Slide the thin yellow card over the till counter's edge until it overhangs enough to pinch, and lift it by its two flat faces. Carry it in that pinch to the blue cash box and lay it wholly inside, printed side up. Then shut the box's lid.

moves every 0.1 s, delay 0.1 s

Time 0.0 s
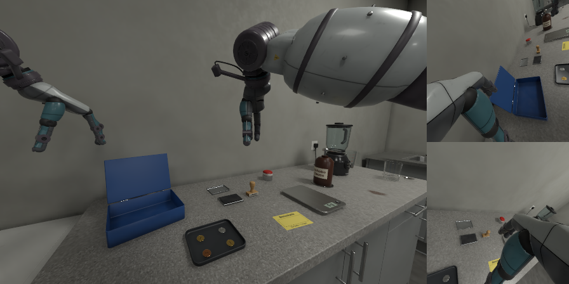C507 R530513368500600500537500593119t521486652i530630654m506630655e605502279 L394513357500600500463500407119t521514652i530370654m506370654e334544277 E522507

hold
E496510
E487533
E477560
E471576
E474570
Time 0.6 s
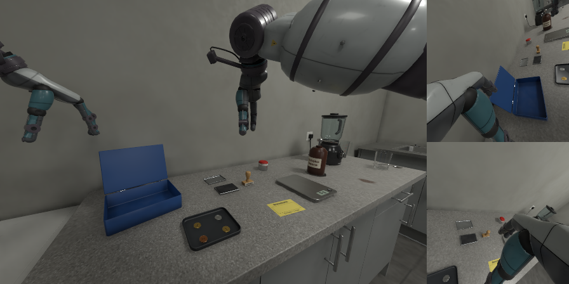C515 R523510369500600500532500595119t521486652i530630654m506630655e603499284 L387510351500600500468500405119t521514652i530370654m506370654e332541268 E519515

hold
hold
hold
hold
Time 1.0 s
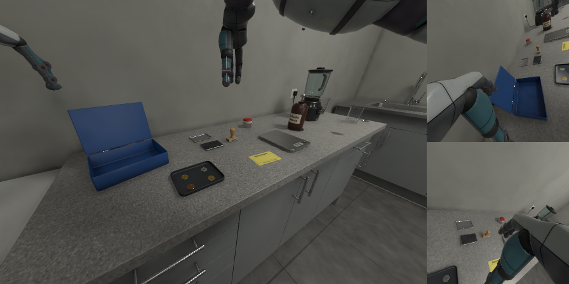C526 R513505370500600500525500597119t521486652i530630654m506630655e598495292 L378505343500600500475500403119t521514652i530370654m506370654e329536256 E514527

hold
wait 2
R507506502502498501500t500502501i500498501m500497500
R515514505504496502500t500506501i500494501m500494500
R528525509507494504500t500509501i500491501m500491500
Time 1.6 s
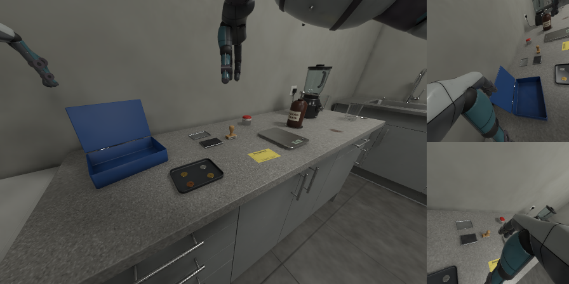C526 R514506371499600501523499597119t521488652i530628654m506629654e602497291 L378506343500600500475500403119t521514652i530370654m506370654e330537256 E514527

R535531512510492505500t500510501i500490500m500489500
R541537514512490506500t500511500i500490500m500489500
R542538514512489506500t500511500i500490500m500489500
R542539514512489506500t500511500i500490500m500489500
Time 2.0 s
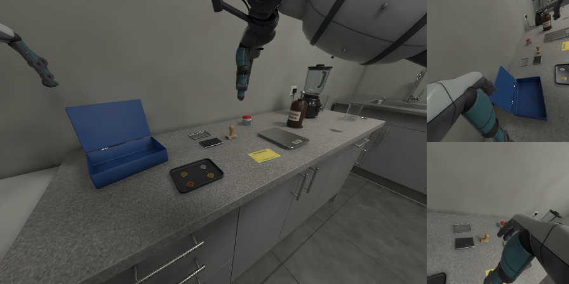C526 R527519376492599515512486598094t522501653i530615655m506616654e622514283 L378505343500600500475500403119t521514652i530370654m506370654e329537256 E514527

R542539515512489506500t500510500i500489500m500489500
R541540515512489506500t500511500i500489500m500489500
R540541515512489507500t500510500i500489500m500489500
R537542516512490507500t500510500i500490500m500489500
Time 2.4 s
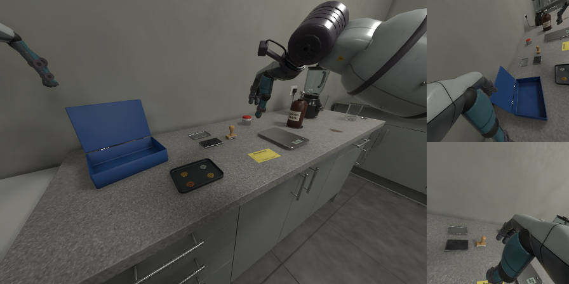C526 R545536383480593530497469595065t522515653i530600655m506600655e638534271 L378505343500600500475500403119t521514652i530370654m506370654e329537256 E514527

R534543516511490506500t500508500i500495500m500495500
R528544517510491505500t500502500i500496500m500496500
R521545517509492505500t500502500e513534479
R509545517508494504500i500497500
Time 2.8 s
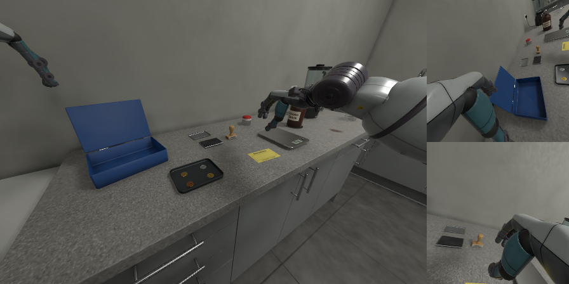C526 R555551389471588538489457590052t522521653i530594655m506594655e646550261 L378505343500600500475500403119t521514652i530370654m506370654e329537256 E514527

R500543516506495503500t500507499i500494499m500497499
R494536514504496503500t500500499i500500499m500499500
R495527511503498502500t499500500i500502500m500501500
R497515506t500498500
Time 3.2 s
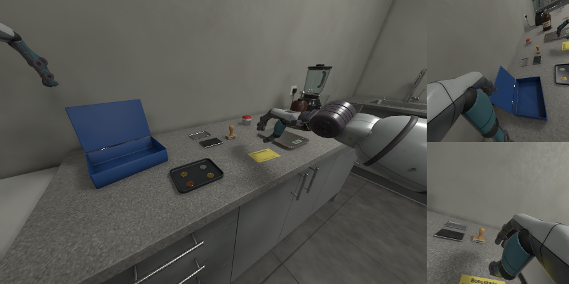C526 R555567396464583543485450585048t521523653i530592654m506592654e646559260 L378505343500600500475500403119t521514652i530370654m506370654e329536256 E514527

Rm500501500
R500500500
hold
hold
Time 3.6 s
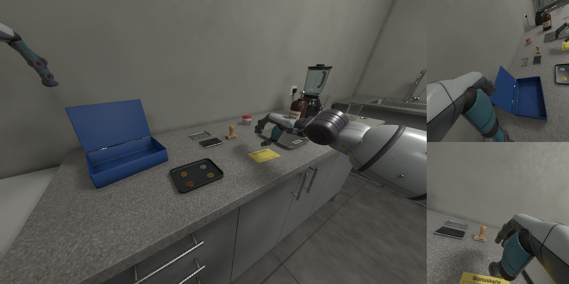C526 R554569396464583544485449585050t521523653i530593655m506593654e645560260 L378505343500600500475500403119t521514652i530370654m506370654e329536256 E514527

R501504500
R501511499
R502518499500499500500
R502519500
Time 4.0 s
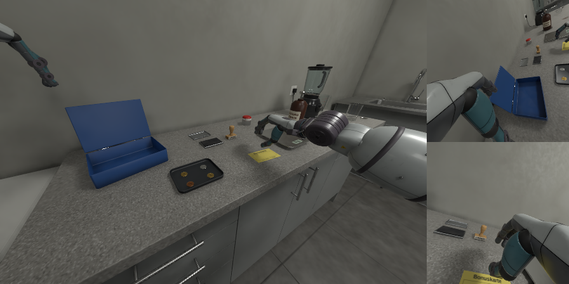C526 R555571396464583543485449585050t521523653i530593655m506593654e646562260 L378505343500600500475500403119t521514652i530370654m506370654e329536256 E514527

R502514500
R501509500
R502505496
R505502491
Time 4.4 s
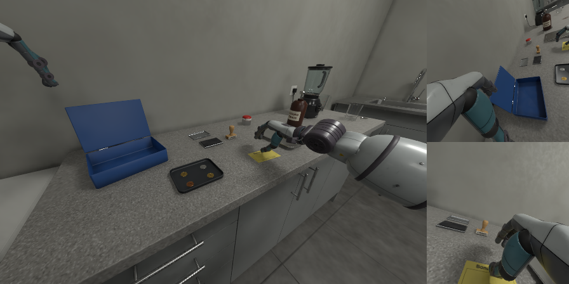C526 R555577395464583543485449585050t521523653i530593655m506593654e646564258 L378505343500600500475500403119t521514652i530370654m506370654e329536256 E514527

R510500483
R515500475
R520502468
R521502465
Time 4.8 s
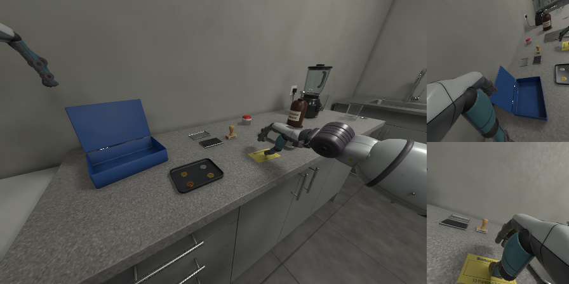C526 R560577388464583543485449585050t521523653i530593655m506593654e651564249 L378505343500600500475500403119t521514652i530370654m506370654e329536256 E514527

R521502464
R520501465
R518502469
R514501476
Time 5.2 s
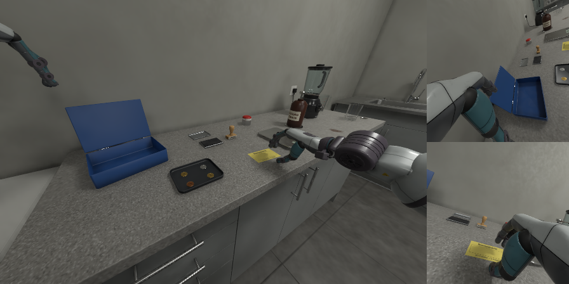C526 R568578374464582544485449584050t521523653i530593655m506593654e658562234 L378505343500600500475500403119t521514652i530370654m506370654e329536256 E514527

R509501485
R504501494
hold
hold
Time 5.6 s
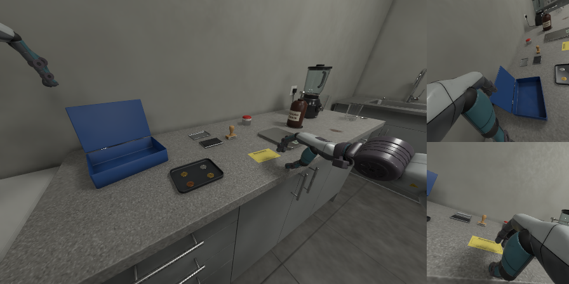C526 R571578369464583544485449584049t521523653i530593655m506593654e660561230 L378505343500600500475500403119t521514652i530370654m506370654e329536256 E514527

R500500500
R500499500t500499501
R498492503
R495485508500500499500
R486485519500500495500
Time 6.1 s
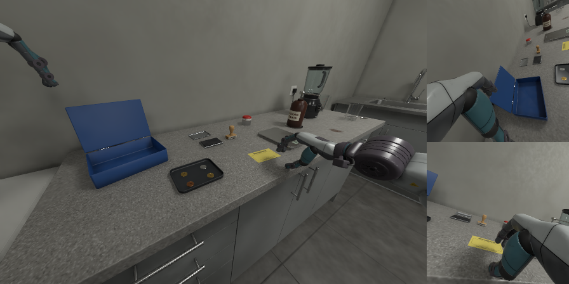C526 R571576370464583543485449585050t521522654i530593655m506593654e659561232 L378505343500600500475500403119t521514652i530370654m506370654e329536256 E514527

R479492530499500491500
R473498538499499489500
R472500541499499488500
R472500540500500488500
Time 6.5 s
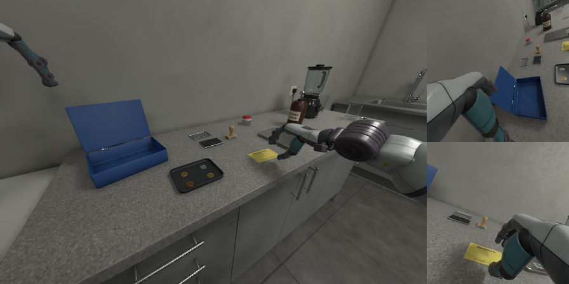C526 R563573381473587542478452585050t521522654i530593655m506593654e652560250 L378505343500600500475500403119t521514652i530370654m506370654e329536256 E514527

R474500536500500489500e474492546
R481505527500500492500e480495532
R488511517500500495500e487500519
R496514507
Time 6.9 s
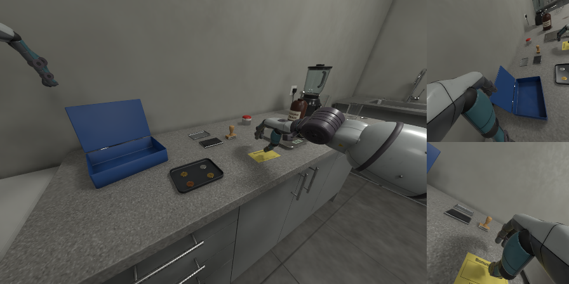C526 R554575395485590541471457585050t521522654i530593655m506593654e643558264 L378505343500600500475500403119t521514652i530370654m506370654e329536256 E514527

R499513502
R501507500
hold
Rt500499500
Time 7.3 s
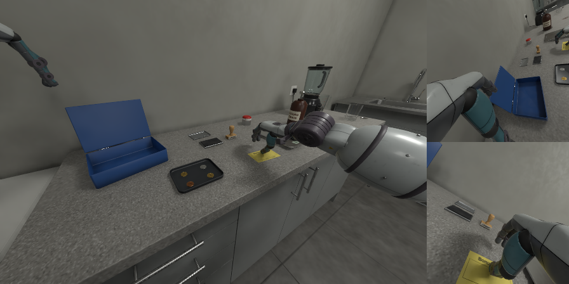C526 R554578395486590541471457585048t521524653i530593655m506593654e643559265 L378505343500600500475500403119t521514652i530370654m506370654e329536256 E514527

hold
R500502500t500498500
R501502499
R502502496t500497500
R505501492
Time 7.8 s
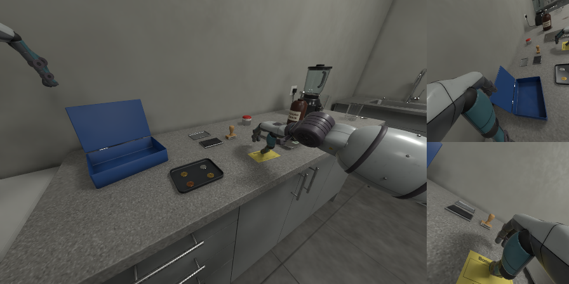C526 R554578395486590541471457585047t522525653i530593655m506593654e643559264 L378505343500600500475500403119t521514652i530370654m506370654e329536256 E514527

R508501488t500495500
R509501487
R507502488500500500500t499495500
R505502491
